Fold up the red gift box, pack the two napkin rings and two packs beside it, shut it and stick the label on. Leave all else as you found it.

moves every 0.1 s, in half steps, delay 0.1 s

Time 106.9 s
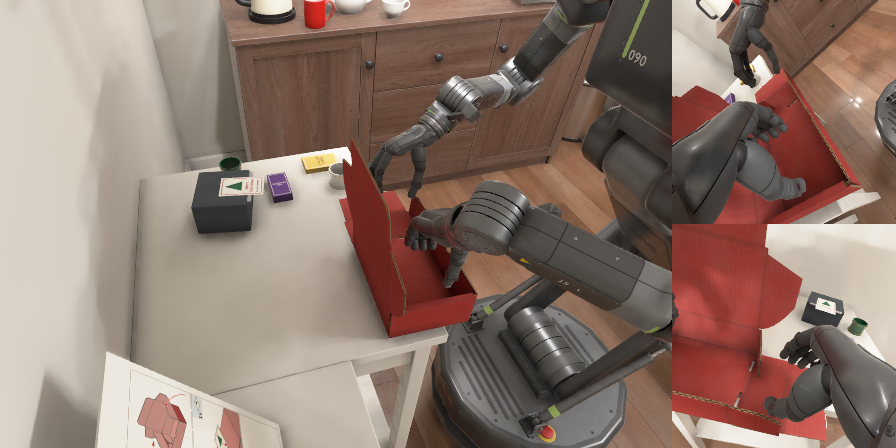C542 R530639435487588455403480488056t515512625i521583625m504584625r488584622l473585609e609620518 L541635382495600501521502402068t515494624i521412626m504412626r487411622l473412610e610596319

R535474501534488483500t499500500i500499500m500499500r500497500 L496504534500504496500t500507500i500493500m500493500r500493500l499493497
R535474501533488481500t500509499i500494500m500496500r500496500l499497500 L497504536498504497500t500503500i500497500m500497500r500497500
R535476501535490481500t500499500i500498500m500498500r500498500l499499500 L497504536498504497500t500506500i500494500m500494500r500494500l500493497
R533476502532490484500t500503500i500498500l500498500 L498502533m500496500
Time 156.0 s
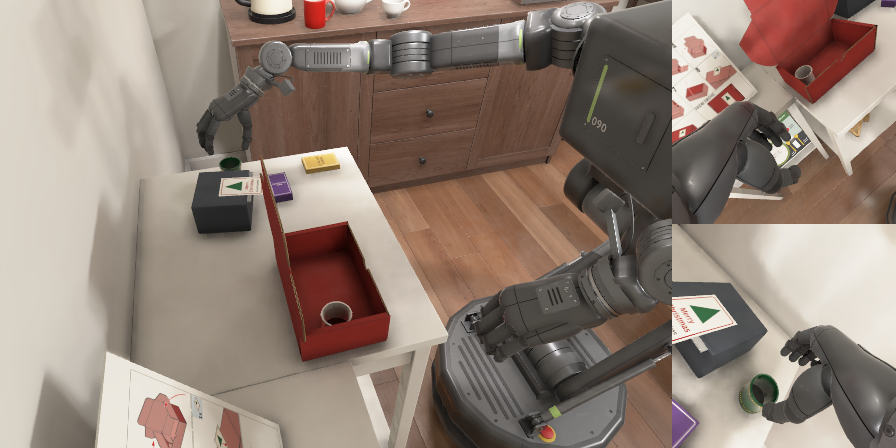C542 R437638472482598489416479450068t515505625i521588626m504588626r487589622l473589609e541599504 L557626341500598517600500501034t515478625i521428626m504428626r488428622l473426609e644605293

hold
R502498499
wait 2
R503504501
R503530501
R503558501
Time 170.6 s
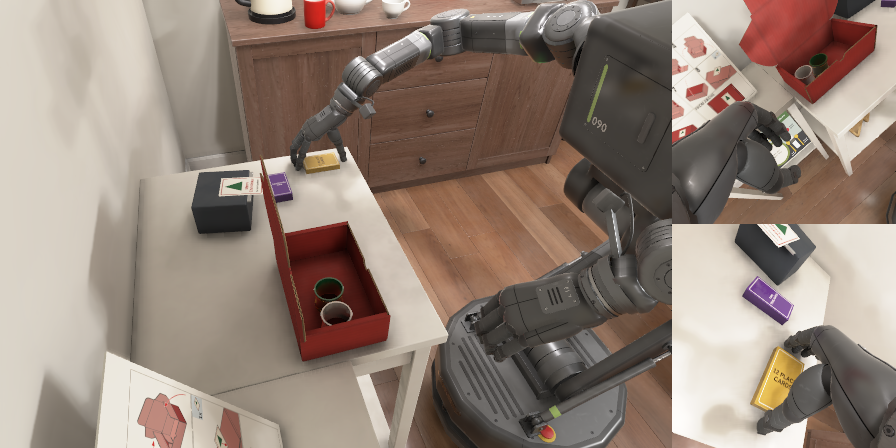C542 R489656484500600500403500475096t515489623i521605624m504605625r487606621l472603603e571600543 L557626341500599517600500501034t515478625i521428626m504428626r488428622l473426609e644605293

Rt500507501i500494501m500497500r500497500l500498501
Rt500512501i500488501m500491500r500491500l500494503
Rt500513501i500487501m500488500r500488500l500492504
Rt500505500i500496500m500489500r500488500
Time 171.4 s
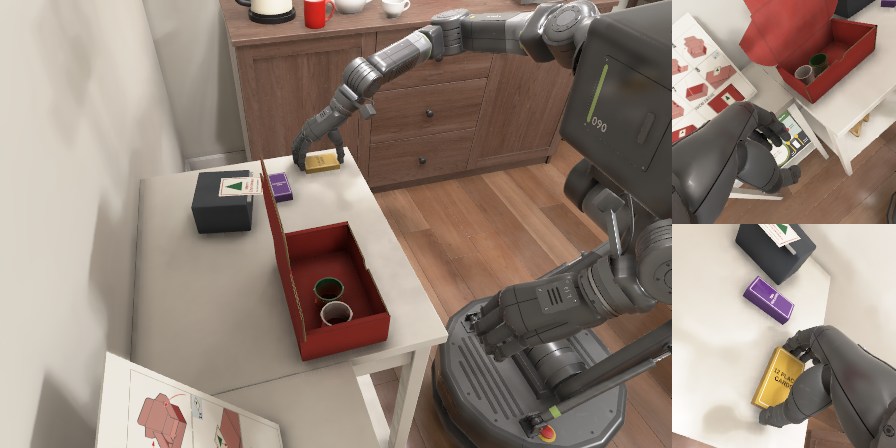C542 R489656484500600500403500475082t515499625i521595626m504597625r487595621l472594607e571600543 L557626341500599517600500501034t515478625i521428626m504428626r488428622l473426609e644605293

Ri499490501m500497500l500499500
Rm500496500r500496501
Rt499515500
hold
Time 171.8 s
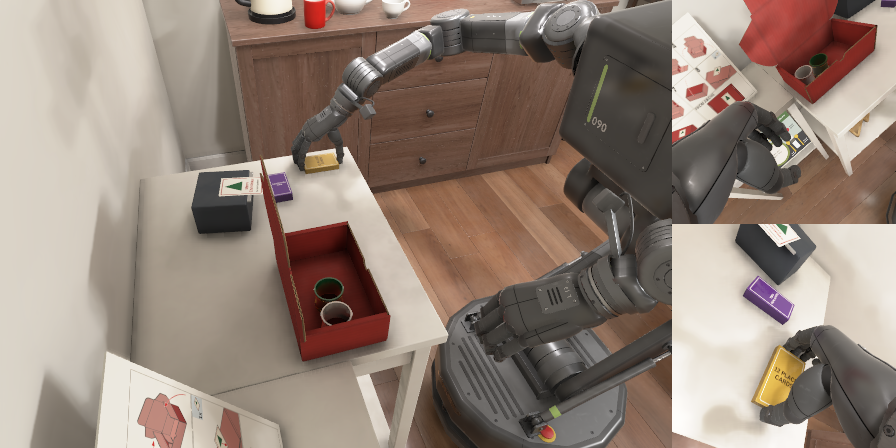C542 R489656484500600500403500475081t516500625i521595625m504596625r487596621l472593608e571600543 L557626341500599517600500501034t515478625i521428626m504428626r488428622l473426609e644605293

Ri500490501m500497500r501497500
hold
R500490500
R500474500
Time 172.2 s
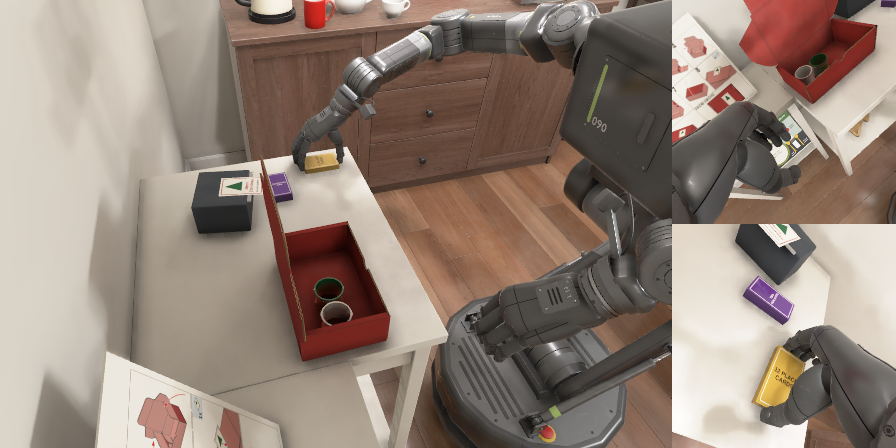C542 R489656484500600500403500475081t515500624i521595625m504596625r487596621l472593607e571600543 L557626341500599517600500501034t515478625i521428626m504428626r488428622l473426609e644605293

R500452496e495480503
R501432486
R502432462
R499448429499500503500
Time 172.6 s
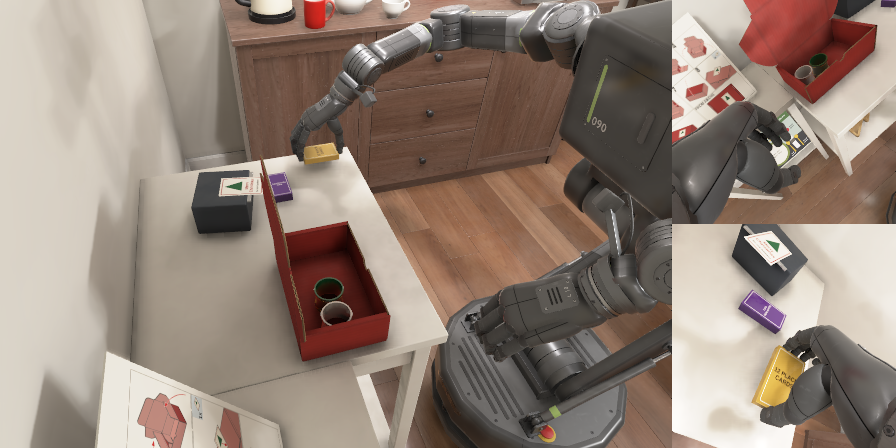C542 R489645481500600500403500475081t515500624i521595625m504596625r488596621l472593607e569597542 L557626341500599517600500501034t515478625i521428626m504428626r488428622l473426609e644605293

R498468402
R498476389499498503500
R498480386499498503500
R500480385500498504500
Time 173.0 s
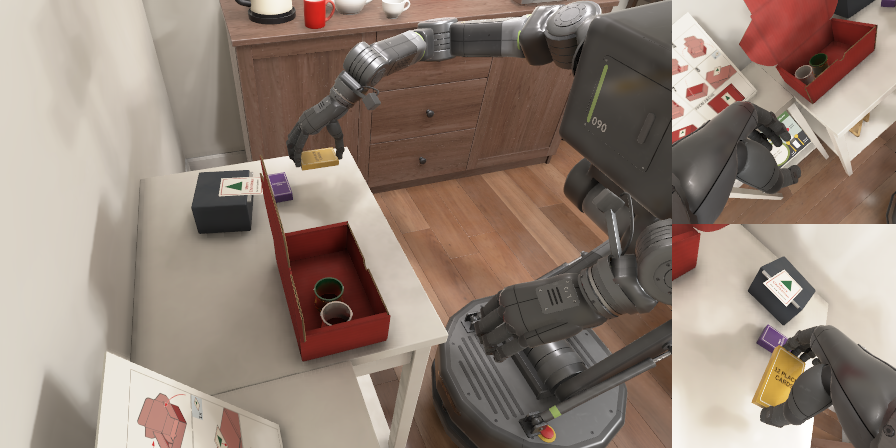C542 R489640463499600499403498474081t515500624i521595625m504596625r488596621l472593607e562601535 L557626341500599517600500501034t515478625i521428626m504428626r488428622l473426609e644605293

R503482386e444518421
R507482389499500503500e448510419
R509484389499500503500
R512486386
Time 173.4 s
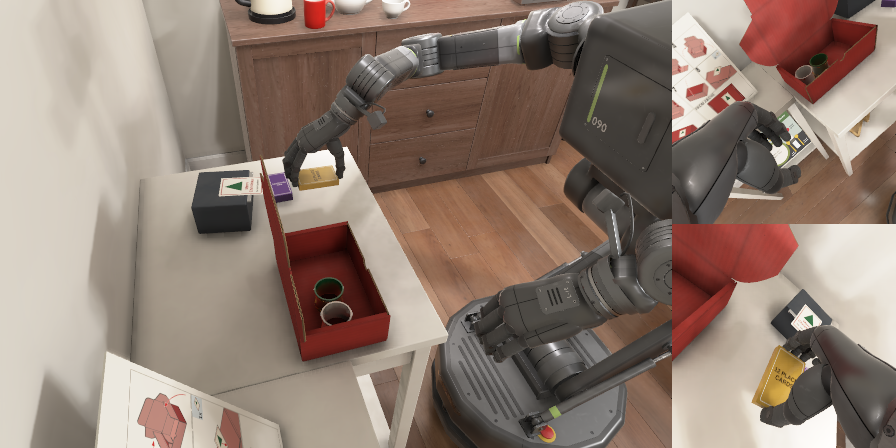C542 R489637438496600499404496474081t515500624i521595625m504596625r488596621l472593607e549606515 L557626341500599517600500501034t515478625i521428626m504428626r488428622l473426609e644605293

R513486387499498503500
R513484387
R513486387497500504500
R513486387
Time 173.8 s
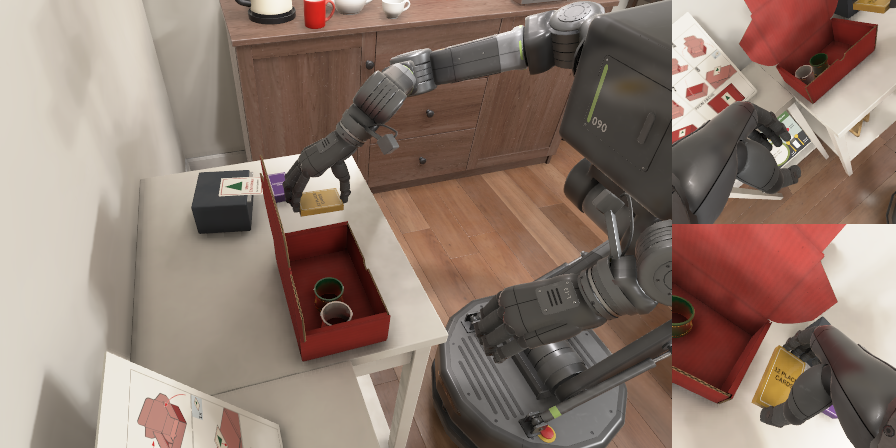C542 R491635415495600499404495473081t515500624i521595625m504596625r488596621l472593607e542608496 L557626341500598517600500501034t515478625i521428626m504428626r488428622l473426609e644605293

R513486387499500503500e480490399
R513486387499498503500e484484397
R506502412
R497532454
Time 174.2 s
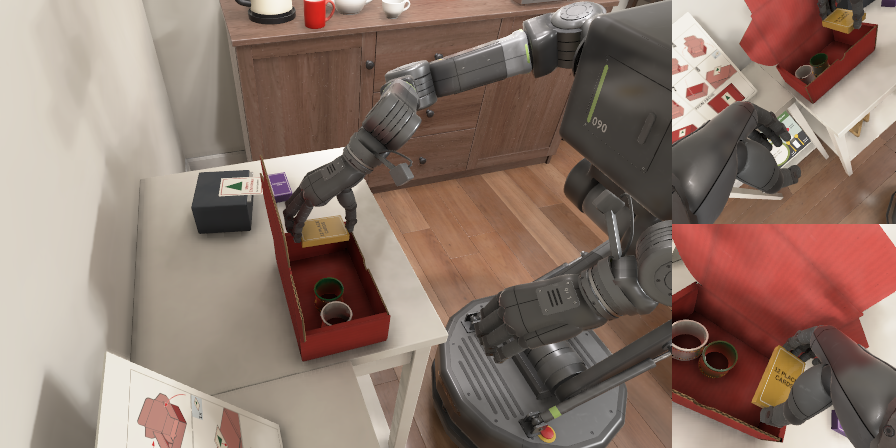C542 R493633396494600498404494473081t515500624i521595625m504596625r488596621l472593607e539606481 L557626341500598517600500501034t515478625i521428626m504428626r488428622l473426609e644605293

R490554487
R492564502
R497560504
R501554502
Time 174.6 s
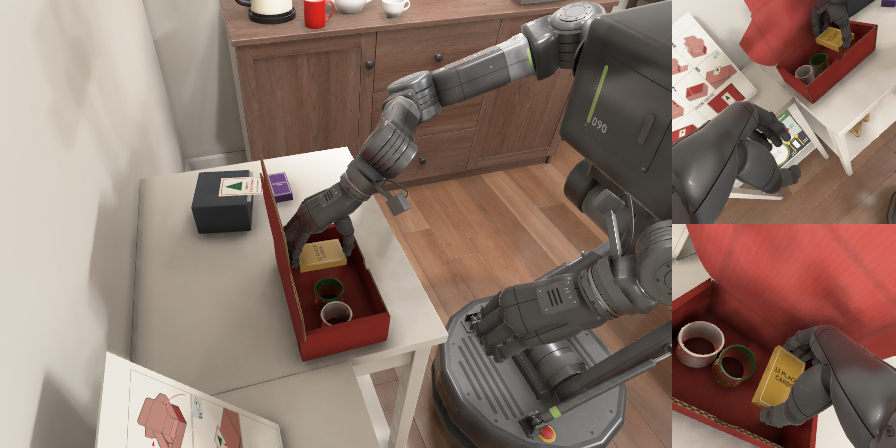C542 R491645392494600498404493473081t515500624i521595625m504596625r488596621l472593607e541611475 L557626341500598517600500501034t515478625i521428626m504428626r488428622l473426609e644605293

R503546501500500500500
R503538501501500497500
R500528504502500492500
R500522504503500489500
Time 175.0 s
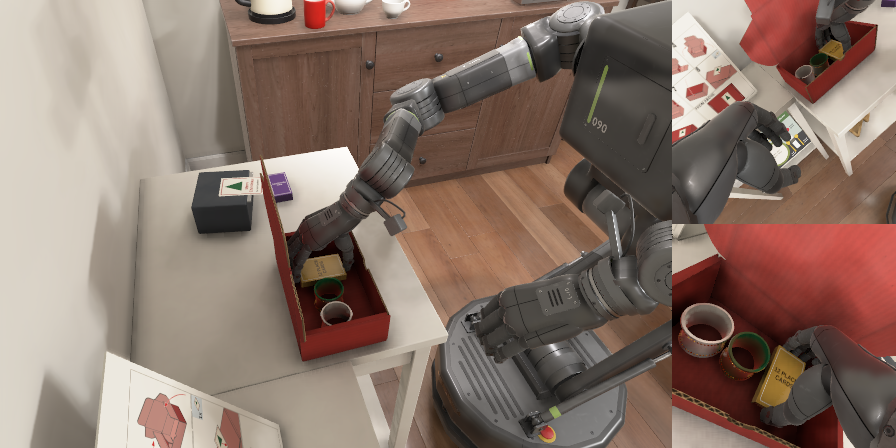C542 R492652392495600499404495473081t515500624i521595625m504596625r488596621l472593607e542614475 L557626341500598517600500501034t515478625i521428626m504428626r488428622l473426609e644605293

R501514502502500492500t499508501i500495501m500499500r500498500
R503506501t501500500i500499500m500499500r500500501
Rt500499500i500501500m500501500r500501500l500501500
Rt500499500i500502500m500502500r500502500l500502500
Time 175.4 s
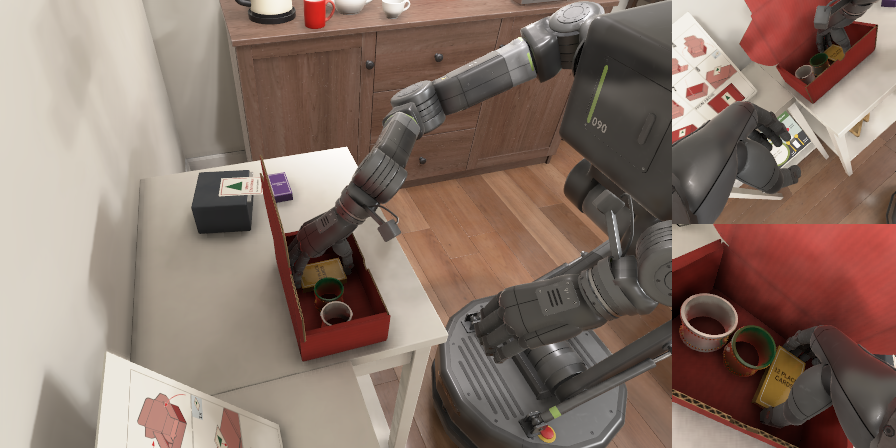C542 R492655392500600500404500472083t515499624i521596625m504596625r487596622l472593607e543615474 L557626341500598517600500501034t515478625i521428626m504428626r488428622l473426609e644605293

Rt500499500i500503500m500503500r500503500l500502499
Rt500498500i500503500m500503500r500503500l500502499
Rt500495500i500503500m500503500r500504500l500506497
Rl499509496
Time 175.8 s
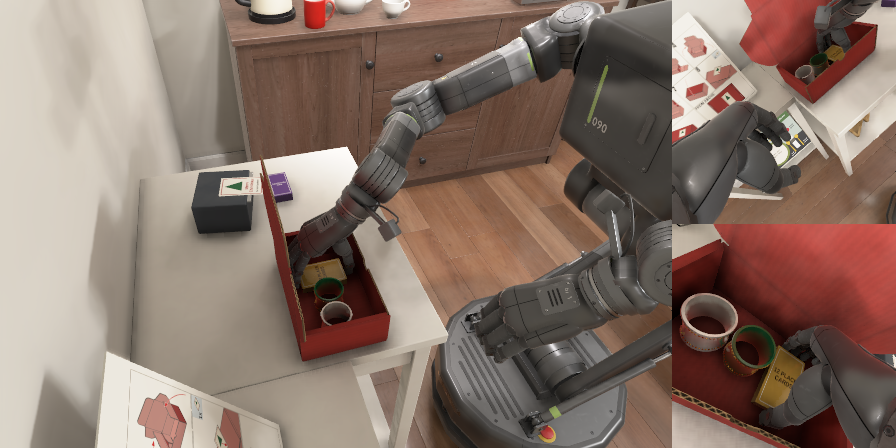C542 R492655392500600500404500472090t515495624i521600625m504600625r487600622l473595607e543615474 L557626341500598517600500501034t515478625i521428626m504428626r488428622l473426609e644605293

R501498502r500501500l499507497
hold
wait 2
Rl500499500
hold
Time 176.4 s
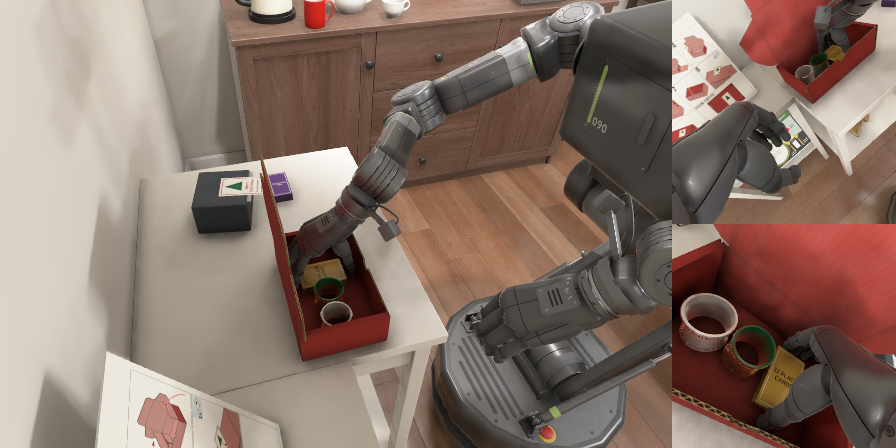C542 R492655392500600500404500472094t515492624i521601625m504601625r487601622l472601604e543615474 L557626341500598517600500501034t515478625i521428626m504428626r488428622l473426609e644605293

R500496504e497492502
Rl501499501
hold
Rl500499501
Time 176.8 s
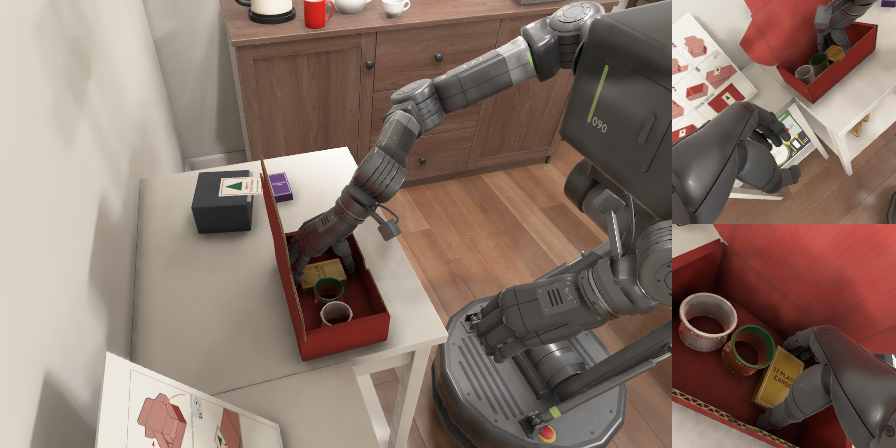C542 R492655392500600500404500472094t515493624i521601625m504601625r487601622l472600604e542614474 L557626341500598517600500501034t515478625i521428626m504428626r488428622l473426609e644605293

Rl500501500
hold
R502488503499500503500
R502468503496500509500
R501446502495500512500
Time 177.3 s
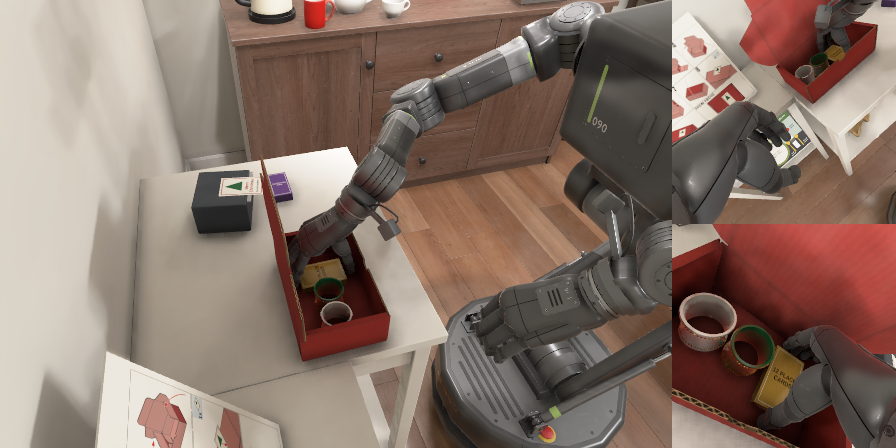C542 R492654392499600500404499472094t515493624i521601625m504601625r487601622l473599605e542614475 L557626341500598517600500501034t515478625i521428626m504428626r488428622l473426609e644605293

R501428502
R506416503500500504500
R512406505
R522422522501492502500e486466524
